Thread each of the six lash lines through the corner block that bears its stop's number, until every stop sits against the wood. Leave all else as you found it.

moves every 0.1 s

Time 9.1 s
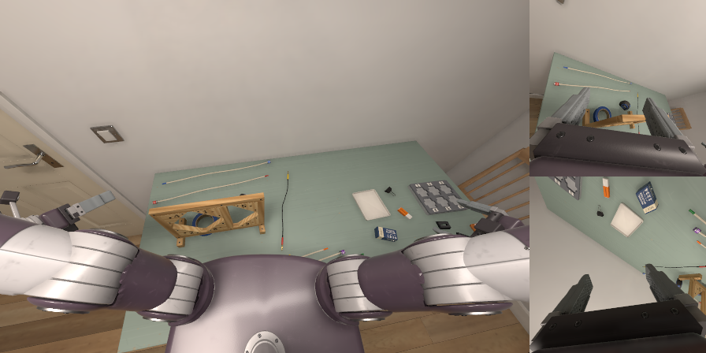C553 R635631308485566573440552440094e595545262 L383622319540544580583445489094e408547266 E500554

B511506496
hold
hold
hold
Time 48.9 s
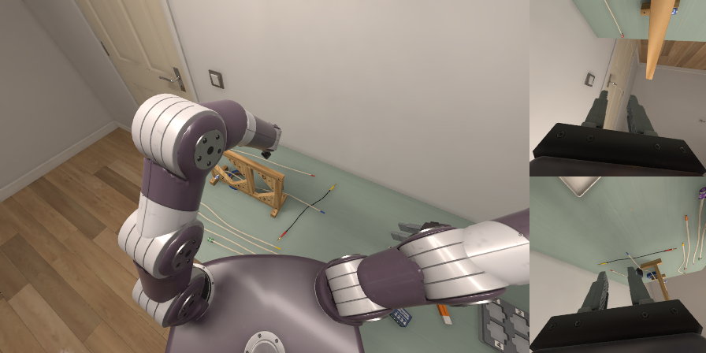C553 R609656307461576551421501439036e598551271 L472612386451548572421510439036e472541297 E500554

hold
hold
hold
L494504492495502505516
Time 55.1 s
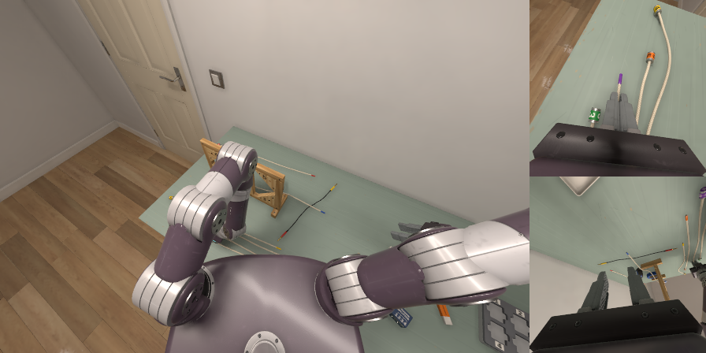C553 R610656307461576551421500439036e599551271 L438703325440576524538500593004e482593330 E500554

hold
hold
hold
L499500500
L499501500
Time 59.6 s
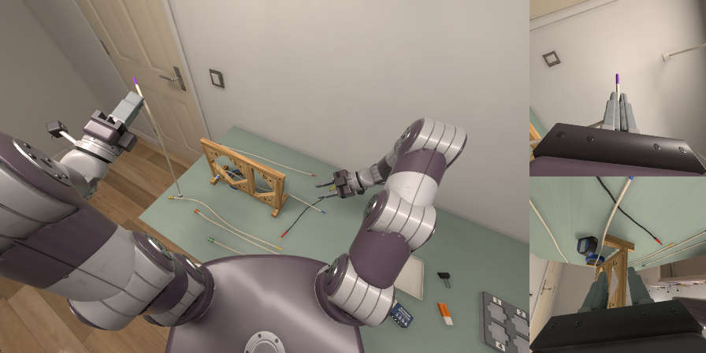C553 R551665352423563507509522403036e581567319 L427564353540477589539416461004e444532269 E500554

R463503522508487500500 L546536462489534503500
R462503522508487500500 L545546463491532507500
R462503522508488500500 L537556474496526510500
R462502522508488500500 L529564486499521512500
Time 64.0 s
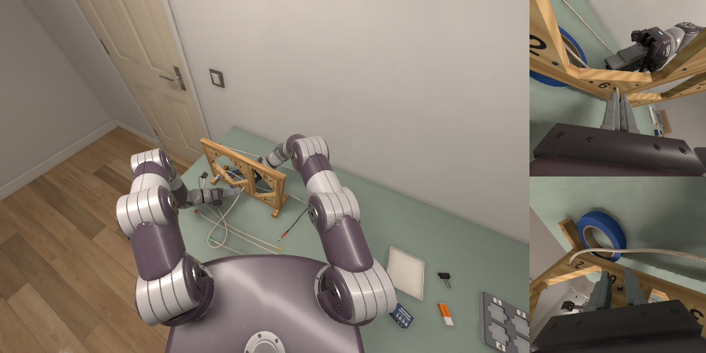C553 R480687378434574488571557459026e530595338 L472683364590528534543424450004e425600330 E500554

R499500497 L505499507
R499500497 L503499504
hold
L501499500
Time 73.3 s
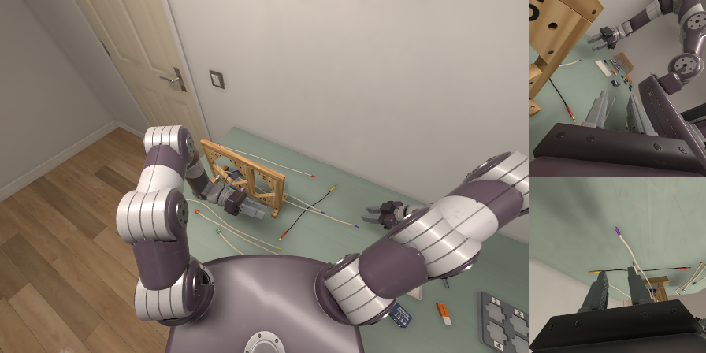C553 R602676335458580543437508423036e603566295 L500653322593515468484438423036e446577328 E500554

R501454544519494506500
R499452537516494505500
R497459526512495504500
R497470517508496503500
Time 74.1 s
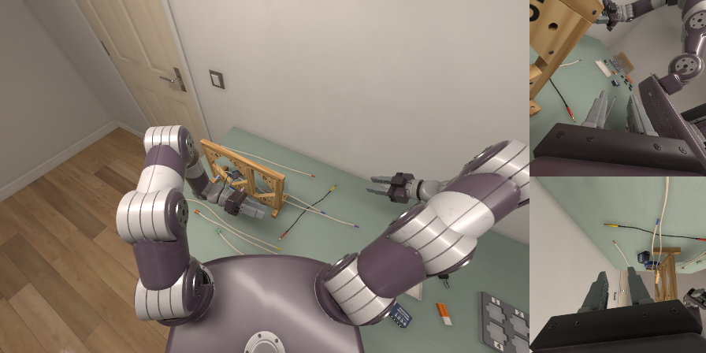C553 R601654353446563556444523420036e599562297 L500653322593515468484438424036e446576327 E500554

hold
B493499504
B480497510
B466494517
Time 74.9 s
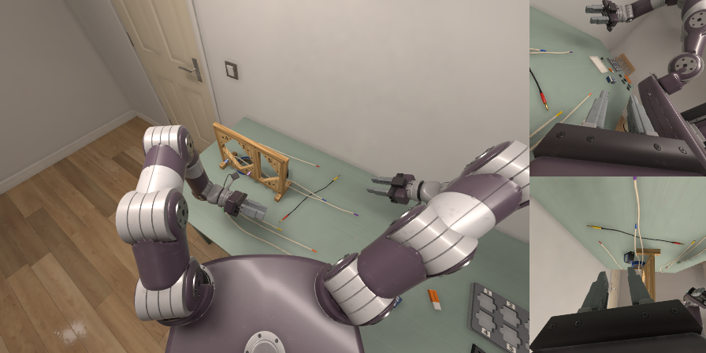C553 R602654352446563556444523421036e599562297 L500652321593515468484438423036e446576327 E500554

B441489529
B448490526
B457492521
B469495515
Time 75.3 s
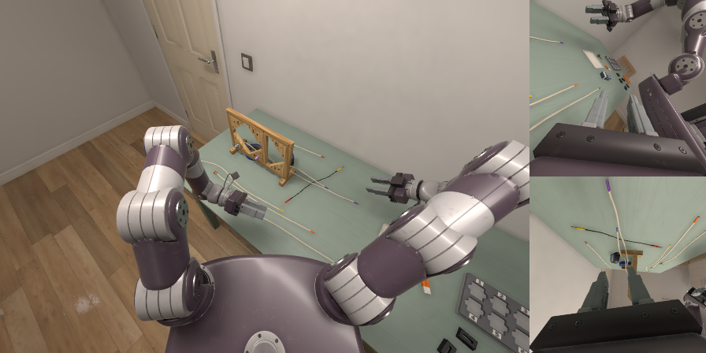C553 R601654353446563556444523421036e599562298 L500652322593515468484438423036e446577329 E500554

B483498508
hold
R499500504
hold
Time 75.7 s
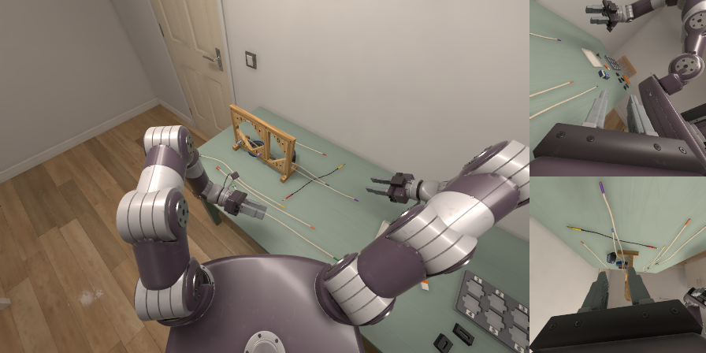C553 R601654353446563556444523421036e599562297 L500653322593515468484438423036e446577328 E500554

hold
hold
hold
hold
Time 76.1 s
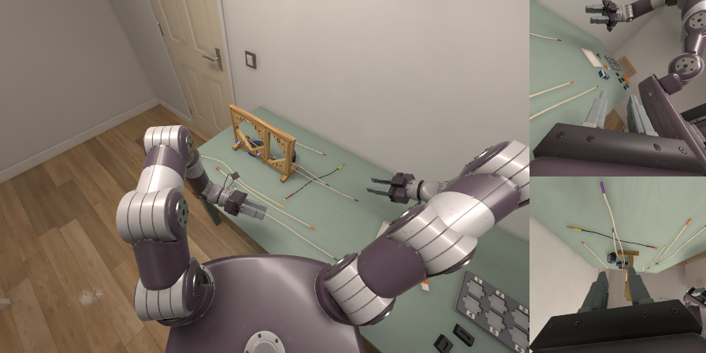C553 R602654353446563556444523421036e599562297 L500653322593515468484438423036e446576328 E500554

hold
L513507496505504502516
L529514490510509504500
L545522485515513507500
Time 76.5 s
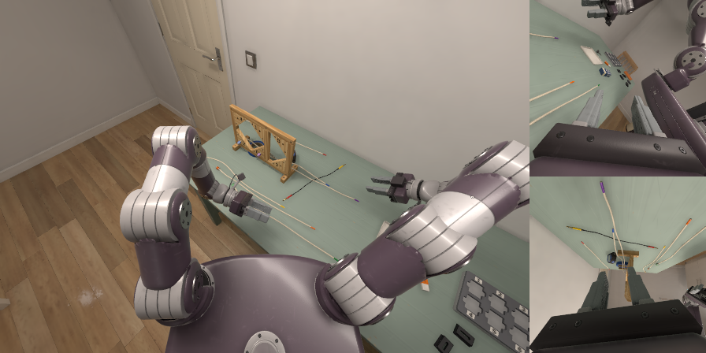C553 R602654353446563556444523421036e599562297 L506656320591520463480442421052e453577327 E500554

L554528483518515508500
L559530481521516509500
L559530480522516509500
L559530481522515508500
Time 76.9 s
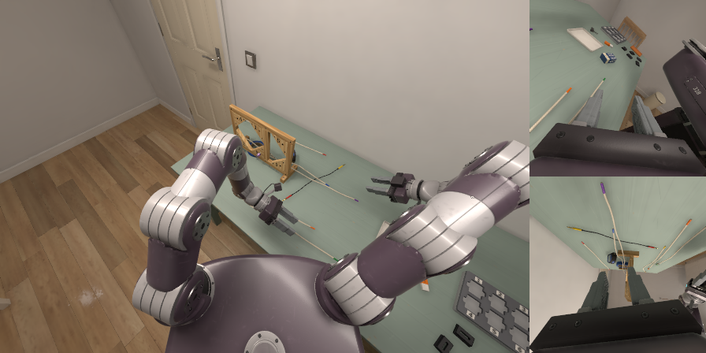C553 R601654353446563556444523421036e598562297 L529668313577543452467463413052e477578323 E500554

L558531481522513507500
L558529479524513508500
L556527478526513509500
L547533482524511508500
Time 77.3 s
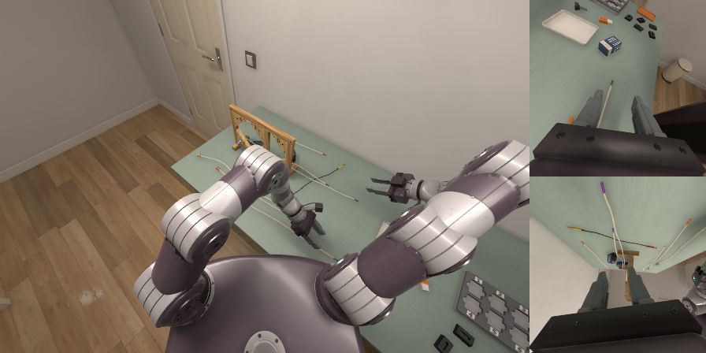C553 R601654353446563556444523421036e598562297 L554681305560566456451487414052e498580310 E500554

L535540487519507505500
L518538493511503503500
L505529497505501501500
L499516499
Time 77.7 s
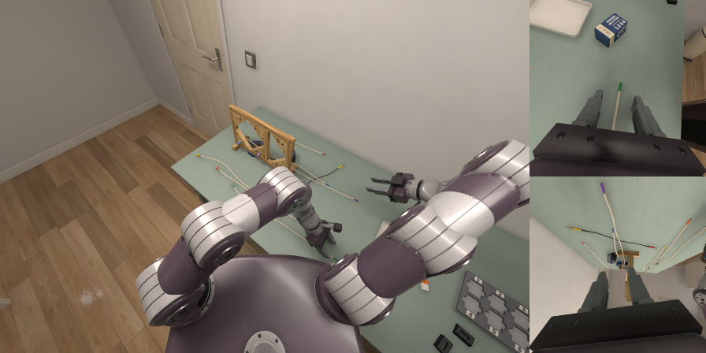C553 R601654353446563556444523421036e598562297 L563696302553576464445499417052e508589305 E500554

L498506499
hold
hold
L499499499500500500472
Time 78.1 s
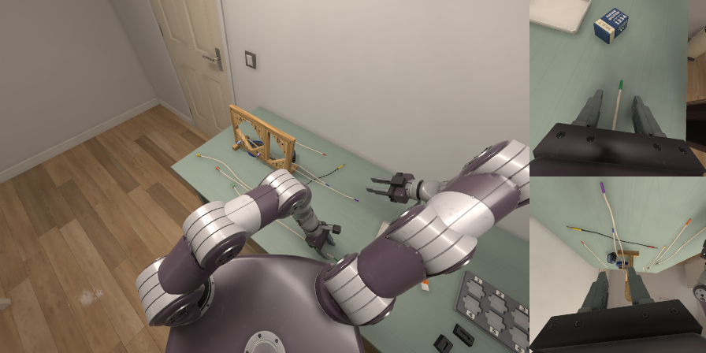C553 R601654353446563556444523421036e598562297 L563698302554577465445500416052e508591305 E500554

L498501499
L498503500
L498504500
L497504499
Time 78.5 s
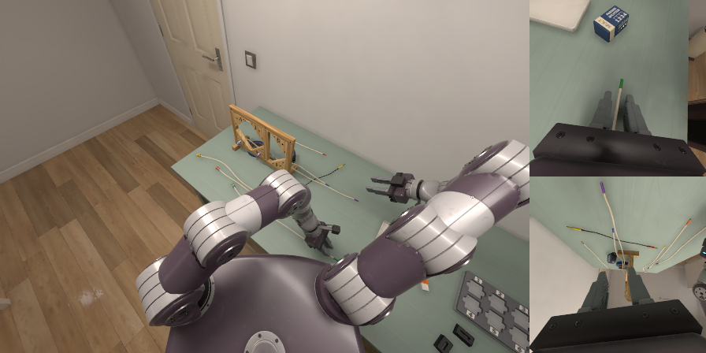C553 R601654353446563556444523421036e598562297 L563699302554576464445500416024e508592305 E500554

L497504499
L498504499
L498504499501500500500
L498504499
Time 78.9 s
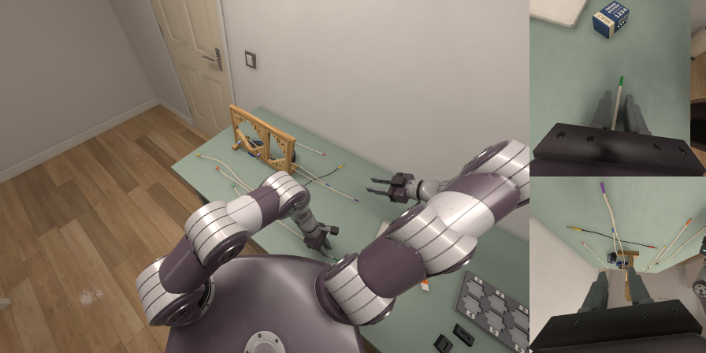C553 R601654353446563556444523421036e598562297 L562701302554577465445500417024e508594305 E500554

L499503499
L499502499
L499502499
L499502499
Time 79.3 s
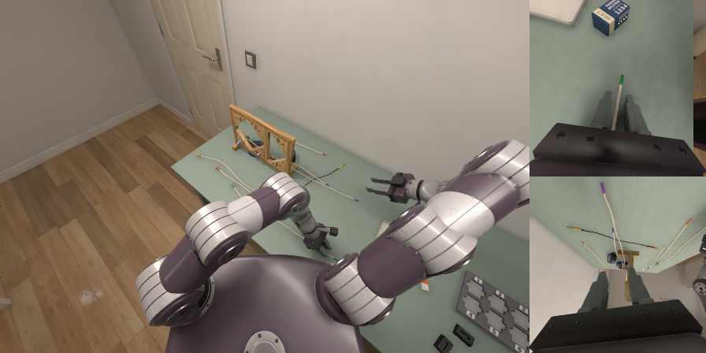C553 R601654353446563556444523421036e598562297 L562703302554577465445500417024e509595306 E500554

L499501499
L499501499
L499501499
L499502499
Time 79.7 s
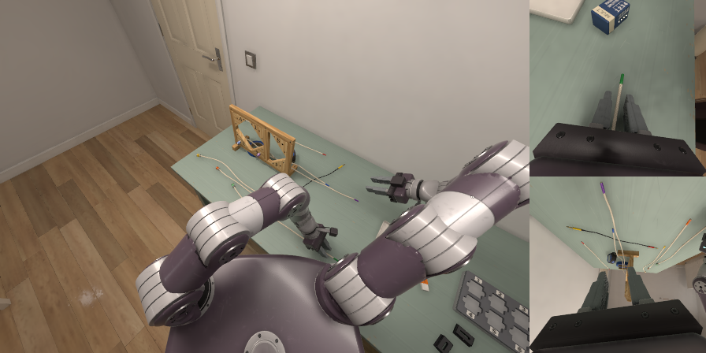C553 R601654353446563556444523421036e598562297 L562704302554577465445500417024e509596306 E500554

hold
L499499499
hold
hold
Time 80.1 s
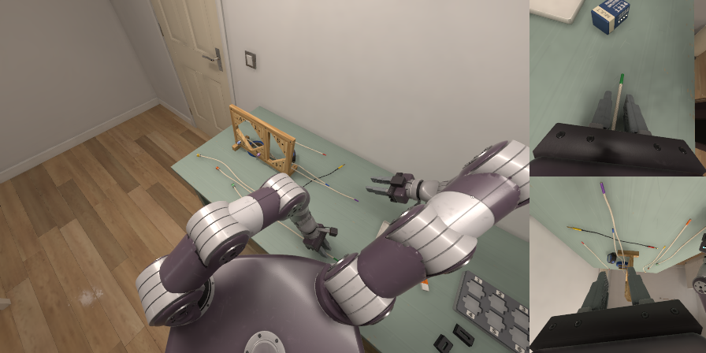C553 R601654353446563556444523421036e598562297 L562704302554577465445500417024e509595306 E500554

hold
hold
hold
L500499499500500500476
hold
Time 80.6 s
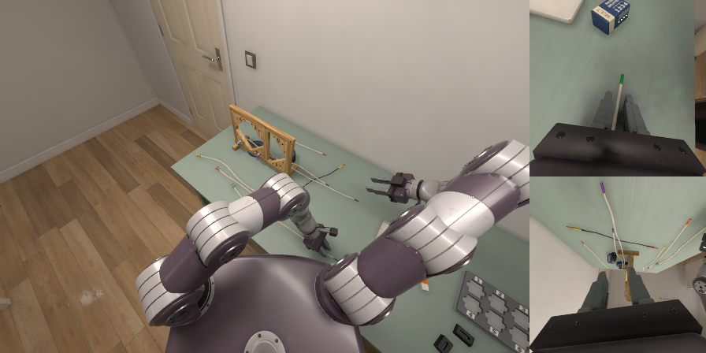C553 R601654353446563556444523421036e598562297 L562704302553577465445500417007e509595306 E500554

hold
hold
hold
hold
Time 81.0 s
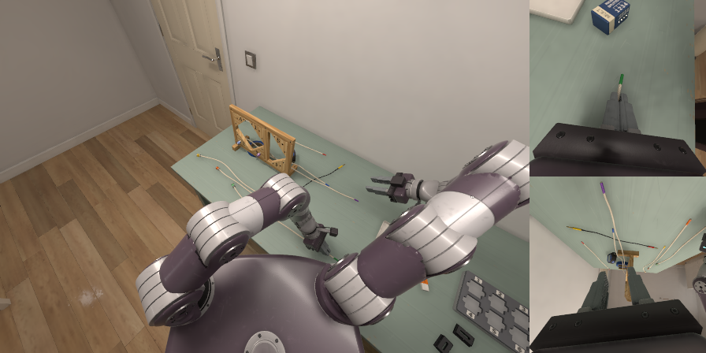C553 R601654353446563556444523421036e598562297 L562704302553577465445500417004e509595306 E500554

L499486501
L498470504499499499500
L494452511498499497500
L488442517497498496500
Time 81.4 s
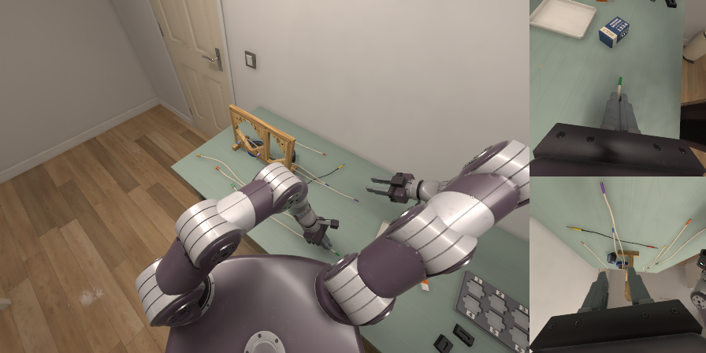C553 R601654353446563556444523421036e598562297 L561689305556575465446501416004e505586306 E500554

L482438523496497495500
L477440527494496494500
L474442530494496493500
L472444530495496493500
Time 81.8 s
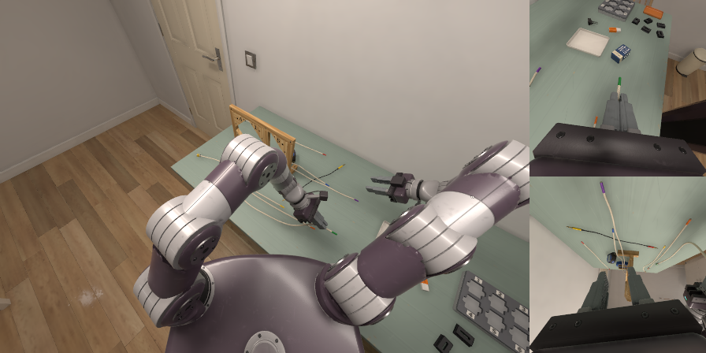C553 R601654353446563556444523421036e598562297 L551665317565567464452499412004e492569309 E500554

L470444530496495493500
L470444530496495493500
L470443530497495493500
L470442529498494493500
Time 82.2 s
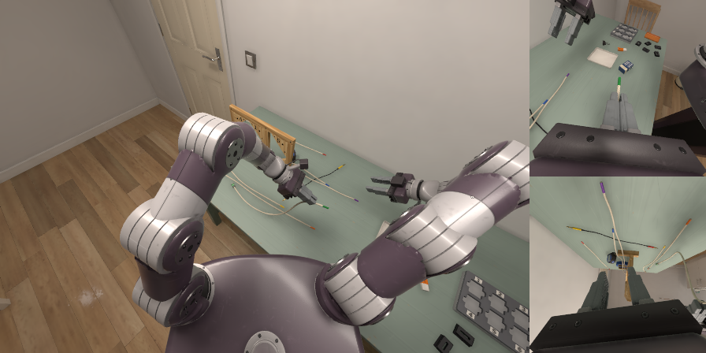C553 R601654353446563556444523421036e599562297 L539642330574558467460500409004e477557309 E500554

L470442527499494494500
L469442526499494494500
L469441526499493494500
L468441526500493494500
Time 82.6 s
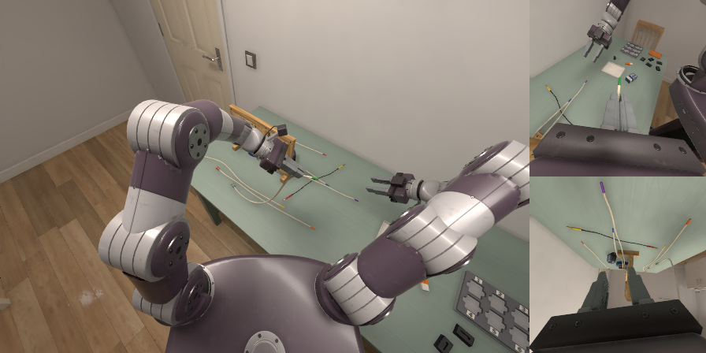C553 R601654353446563556444523421036e599562297 L527618342582551475470502405004e465547304 E500554

L468441525500492495500
L467441524500491494500
L466442523501491494500
L465442522501491494500
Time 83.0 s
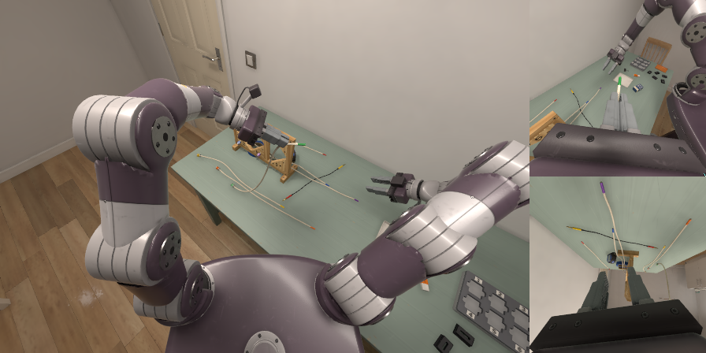C553 R602654353446563556444523421036e599562297 L513594352588545486482505402004e456541298 E500554

L465442521501490494500
L464441521502490493500
L465444520502490494500
L469449518502490494500
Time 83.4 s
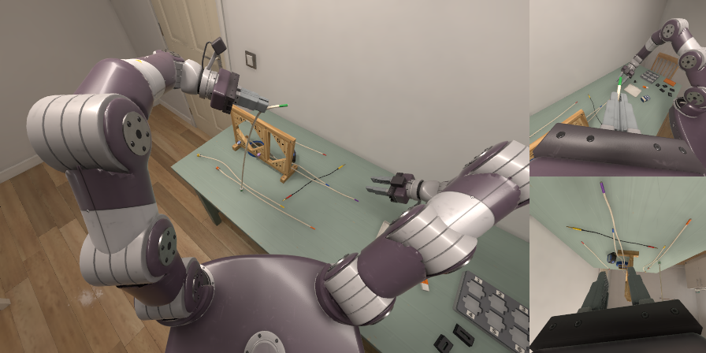C553 R602654353446563556444523421036e599562297 L499571361593538500497508400004e450538294 E500554

L475460513502492495500
L482472509501494496500
L490484504
hold
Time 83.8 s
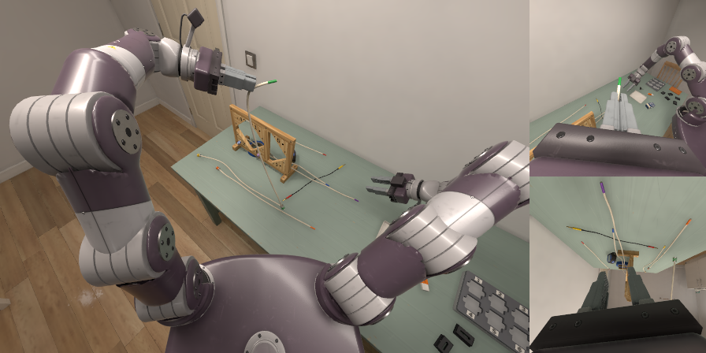C553 R602654353446563556444523421036e599562297 L493561365594534507505509401004e448537293 E500554

hold
hold
B500500501
B505495510
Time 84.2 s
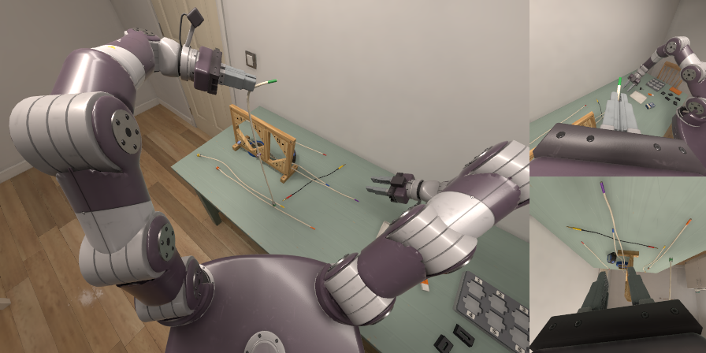C553 R602654353446563556444523421036e599562297 L493561365594534507505509401004e448537293 E500554

B514487526
B522478542
B527474551
B526475550
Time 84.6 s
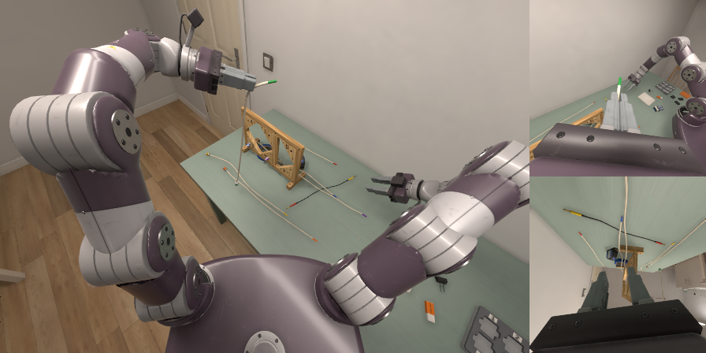C553 R602654353446563556444523421036e598562294 L493561365594534507505509401004e447537292 E500554

B520481538
B509491519
hold
hold
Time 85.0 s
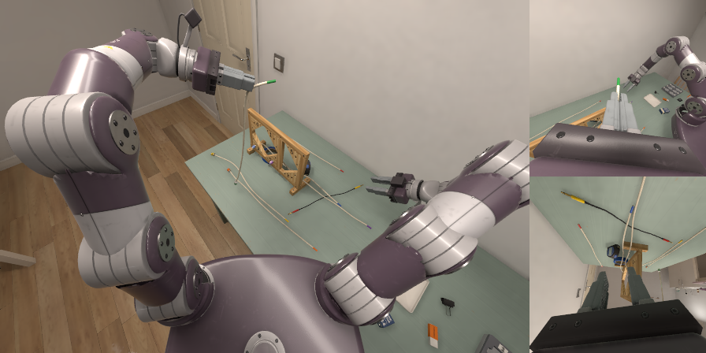C553 R601654352446563556444523421036e598561296 L492561364594533507505509401004e447537291 E500554

hold
hold
hold
hold
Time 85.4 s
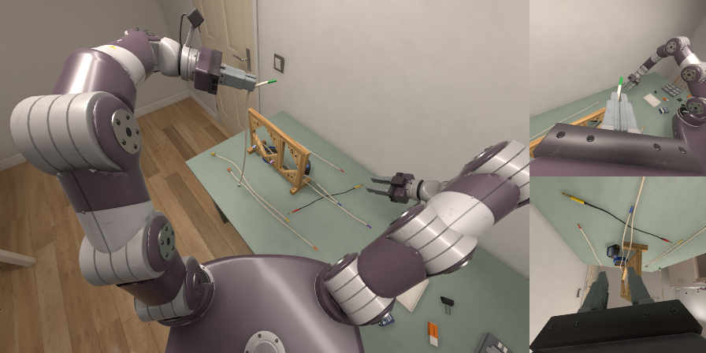C553 R601655353446563556444523421036e598562296 L493561365594534507505509400004e447537292 E500554

hold
hold
L498499498
hold
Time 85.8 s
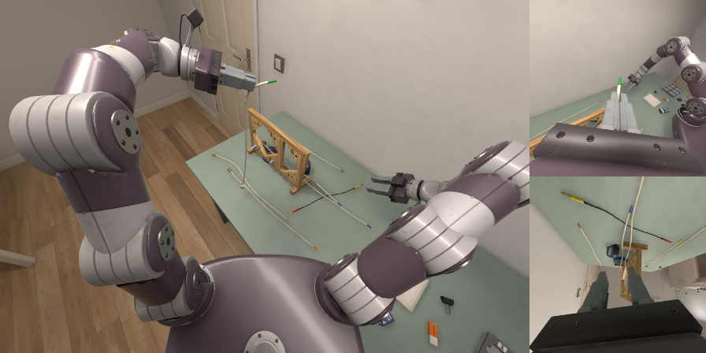C553 R602654353446563556444523421036e599562297 L493561365594534507505509401004e448537293 E500554

hold
hold
hold
hold
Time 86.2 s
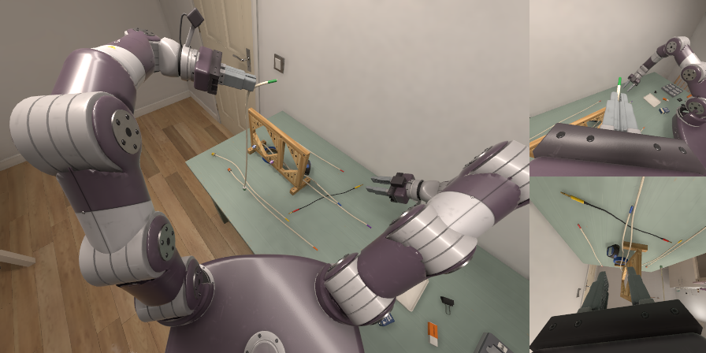C553 R602654353446563556444523421036e599562297 L493561365594534507505509401004e448537293 E500554

R499499499
hold
hold
hold
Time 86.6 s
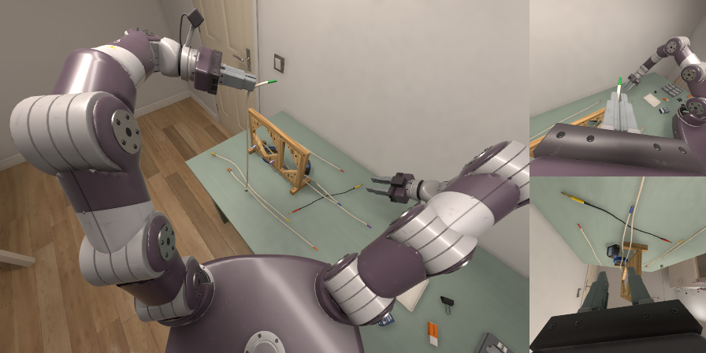C553 R602654353446563556444523421036e599562297 L493561365594534507505509401004e447537293 E500554

hold
hold
hold
hold
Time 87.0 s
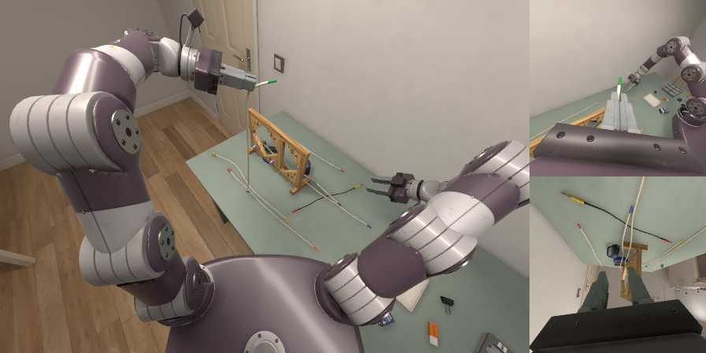C553 R602654353446563556444523421036e599562297 L493561365594534507505509401004e448537293 E500554

hold
hold
hold
hold
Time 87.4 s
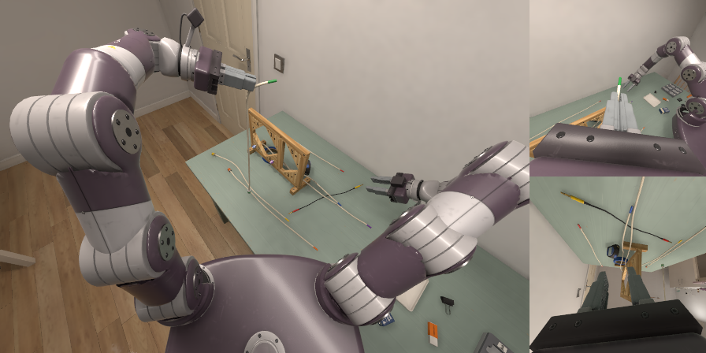C553 R602654353446563556444523421036e599562297 L493561365594534507505509401004e447537293 E500554

hold
R492502505502496499500 L491512504498499501500
R485507512505491498500 L482528511496497503500
R477512520508486497500 L479546516493497503500
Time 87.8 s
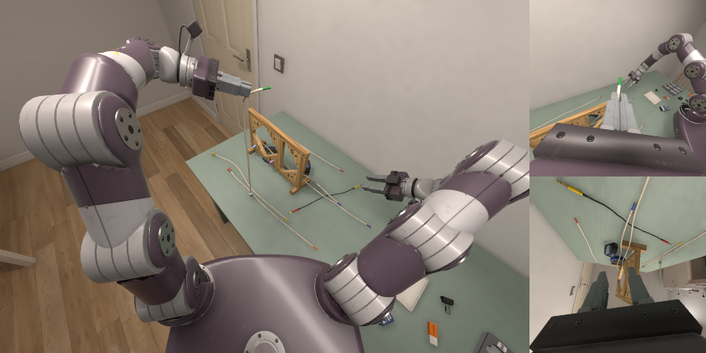C553 R598657357443561554451528417036e599564300 L489569368593536508507505400004e446539296 E500554

R472514524510483496500 L482559516491497503500
R469515526511481495500 L491568512488496502500
R469516525511481494500 L500570508486496501500
R470515524512482495500 L509569503486496499500
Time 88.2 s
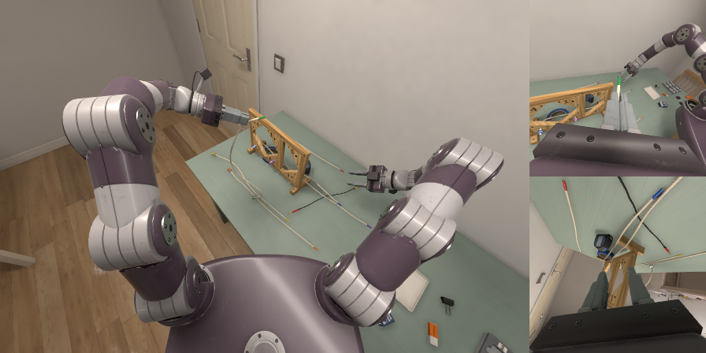C553 R586664367433558546478543413036e597573310 L487597373592539505511487401004e444546306 E500554

R470515524512482495500 L514569501486496498500
R469516524512483495500 L517568499486495499500
R468516524512483494500 L519568498486495499500
R467516524513484494500 L520567498487495499500
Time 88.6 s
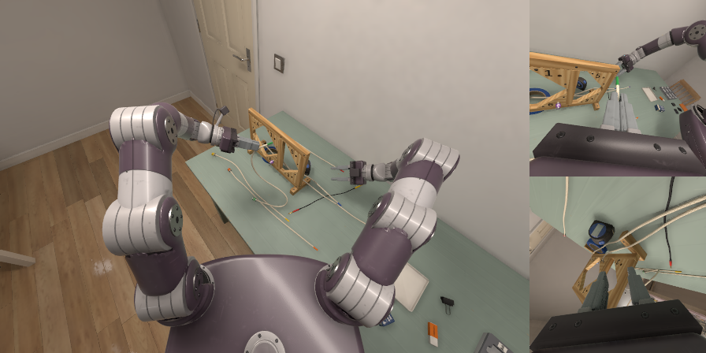C553 R573671378426556537504558419036e591582320 L495627373593537503517467407004e445558317 E500554

R467516523513485495500 L520567498487494499500
R468515522513484495500 L521567496487493499500
R470514522513484494500 L521567494487491500500
R472514521514484493500 L521567491487490501500
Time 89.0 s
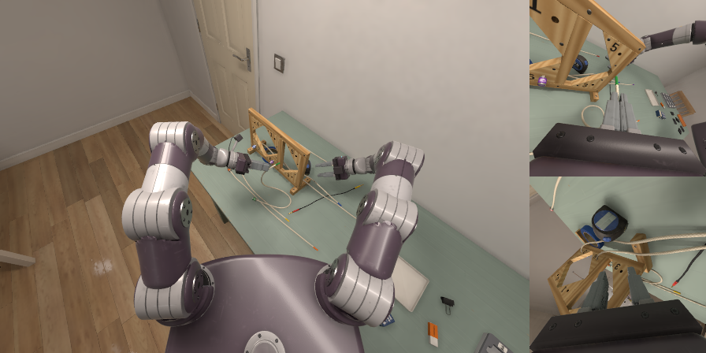C553 R560678388423556530526571434036e584592329 L504655371593537505525449418004e450575328 E500554

R472514519514485494500 L520566491487489501500
R470515514511488495500 L521561497489490501500
R469515509507492496500 L522554503492492501500
R474513504504496498500 L520538506496494501500
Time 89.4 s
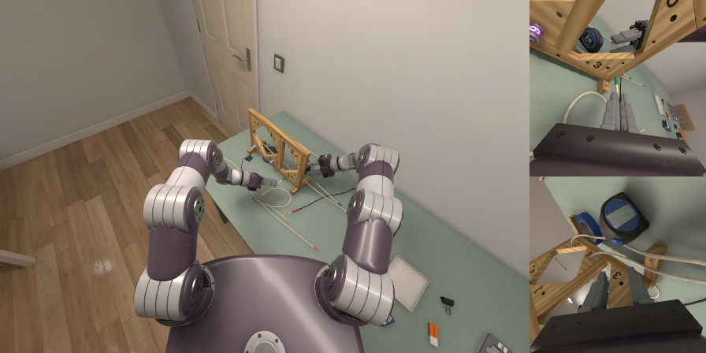C553 R548684393422558524541576450036e577600334 L513680370591539510534438430004e457593334 E500554

R481508500 L515522506
R490504498501500500500 L507508504
L502501501
R499499499
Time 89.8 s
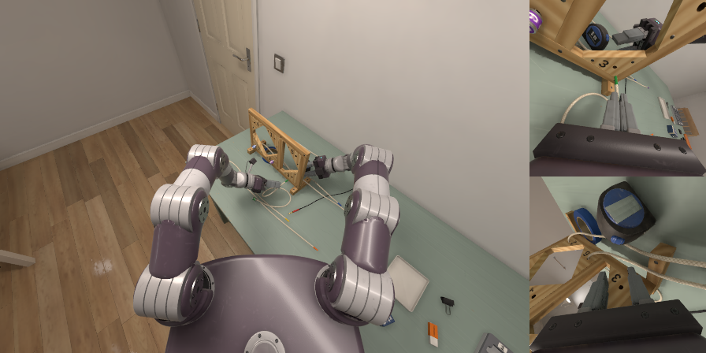C553 R544686393422557525541577451036e574602335 L516684372591540512536438430004e460599335 E500554

hold
L499498500500500500500
hold
hold
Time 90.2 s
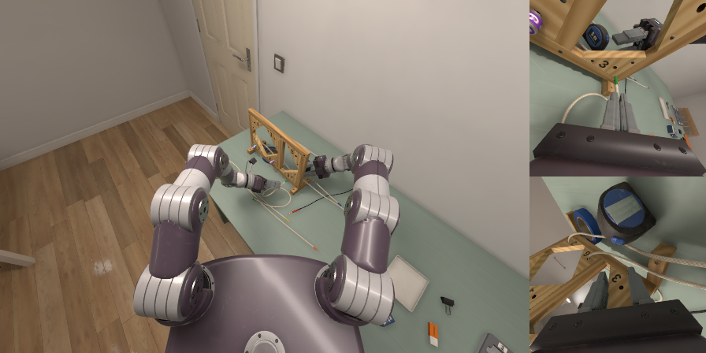C553 R544686394422557525541577451036e574602335 L516684372591540512536438431004e460599335 E500554

hold
hold
hold
hold
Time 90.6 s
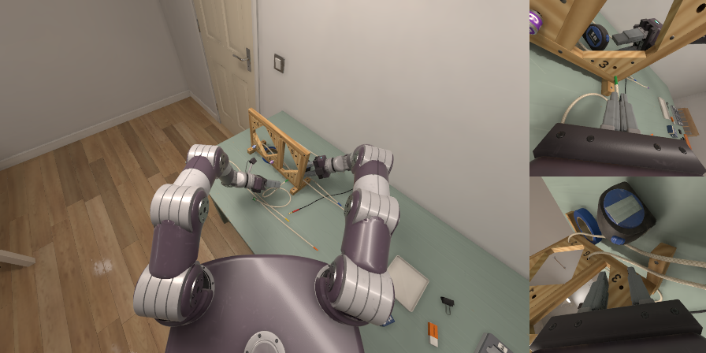C553 R544686394422557525541577451036e574602335 L516684372591540512536438430004e460599335 E500554

hold
hold
hold
hold
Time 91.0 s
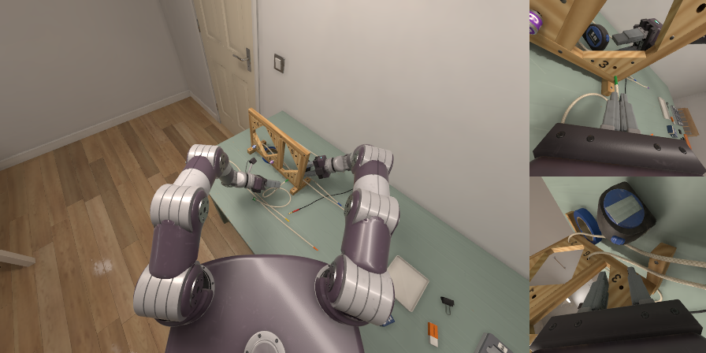C553 R544686394422557525541577451036e574602335 L516684372591540512536438430004e460599335 E500554

hold
hold
hold
hold
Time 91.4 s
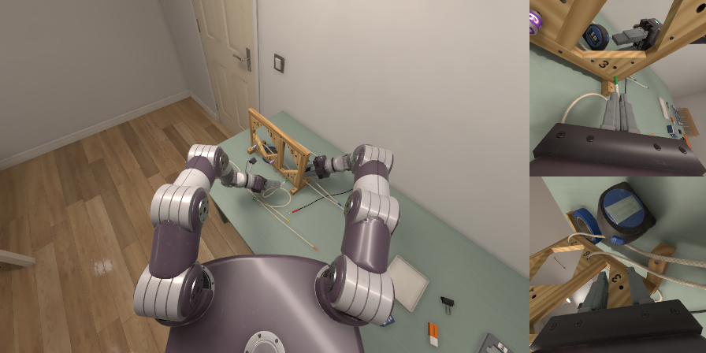C553 R544686394422557525541577451036e574602335 L516684372591540512536438430004e460599335 E500554

hold
hold
hold
hold
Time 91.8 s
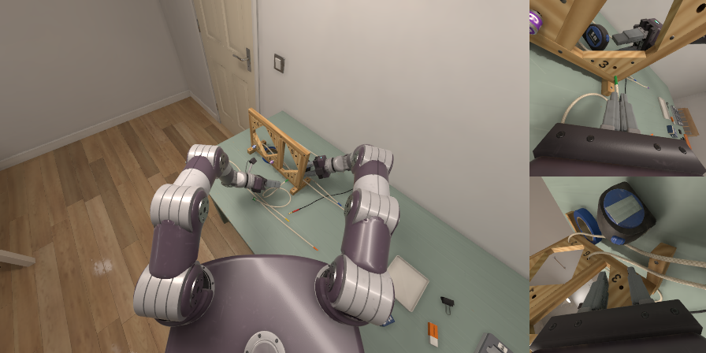C553 R544686394422557525541577451036e574602335 L516684372591540512536438430004e460599335 E500554

hold
hold
hold
hold
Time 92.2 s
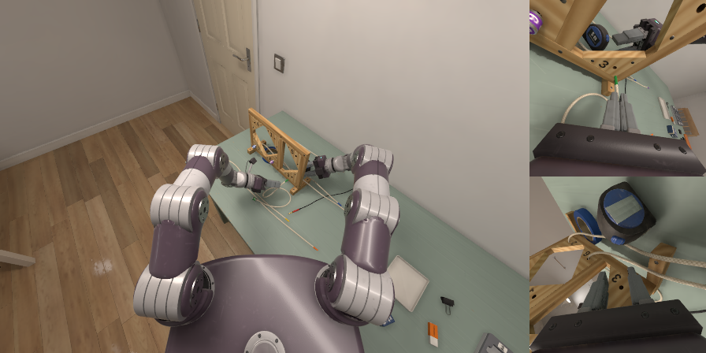C553 R544686394422557525541577451036e574602335 L516684372591540512536438430004e460599335 E500554

hold
hold
hold
hold
